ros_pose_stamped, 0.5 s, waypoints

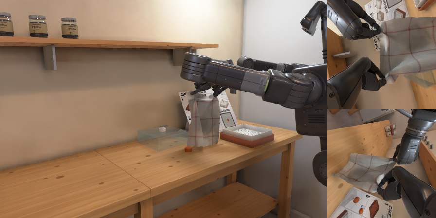R 596 80 974, 60 8 -80, -13 99 0, 0, tips 15 40 123, 17 54 124, 6 45 63, -10 43 56, -22 42 51. L 577 246 998, 54 65 -54, -77 64 0, 0, tips 15 -38 125, 17 -52 126, 7 -44 68, -10 -42 60, -22 -41 54. Base. Camera -459 1008 1156, 86 -48 -18, -50 -87 -2
right_pose: {position: {x: 0.5965, y: 0.0799, z: 0.9737}, orientation: {x: -0.062, y: 0.946, z: 0.022, w: 0.318}}
right_gripper: {position: 0.0000}
right_thumb: {thumb_x: 0.0151, thumb_y: 0.0404, thumb_z: 0.1231}
right_index: {index_x: 0.0166, index_y: 0.0542, index_z: 0.1240}
right_middle: {middle_x: 0.0064, middle_y: 0.0452, middle_z: 0.0627}
right_ring: {ring_x: -0.0104, ring_y: 0.0432, ring_z: 0.0558}
right_little: {little_x: -0.0219, little_y: 0.0418, little_z: 0.0512}
left_pose: {position: {x: 0.5772, y: 0.2462, z: 0.9984}, orientation: {x: -0.374, y: 0.794, z: 0.205, w: 0.434}}
left_gripper: {position: 0.0000}
left_thumb: {thumb_x: 0.0148, thumb_y: -0.0381, thumb_z: 0.1250}
left_index: {index_x: 0.0165, index_y: -0.0517, index_z: 0.1257}
left_middle: {middle_x: 0.0065, middle_y: -0.0441, middle_z: 0.0676}
left_ring: {ring_x: -0.0099, ring_y: -0.0419, ring_z: 0.0600}
left_little: {little_x: -0.0215, little_y: -0.0405, little_z: 0.0544}
base: {forward: 0.0000, left: 0.0000, turn_left: 0.000}

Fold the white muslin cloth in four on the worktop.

right_pose: {position: {x: 0.5836, y: 0.1107, z: 0.9570}, orientation: {x: -0.062, y: 0.946, z: 0.021, w: 0.318}}
right_thumb: {thumb_x: 0.0157, thumb_y: 0.0472, thumb_z: 0.1208}
right_index: {index_x: 0.0175, index_y: 0.0481, index_z: 0.1217}
right_middle: {middle_x: 0.0063, middle_y: 0.0444, middle_z: 0.0634}
right_ring: {ring_x: -0.0107, ring_y: 0.0435, ring_z: 0.0555}
right_little: {little_x: -0.0214, little_y: 0.0417, little_z: 0.0512}
left_pose: {position: {x: 0.5671, y: 0.2755, z: 0.9829}, orientation: {x: -0.373, y: 0.794, z: 0.204, w: 0.434}}
left_thumb: {thumb_x: 0.0159, thumb_y: -0.0457, thumb_z: 0.1227}
left_index: {index_x: 0.0177, index_y: -0.0440, index_z: 0.1234}
left_middle: {middle_x: 0.0065, middle_y: -0.0441, middle_z: 0.0677}
left_ring: {ring_x: -0.0100, ring_y: -0.0419, ring_z: 0.0593}
left_little: {little_x: -0.0212, little_y: -0.0406, little_z: 0.0545}
base: {forward: -0.0002, left: 0.0000, turn_left: 0.000}
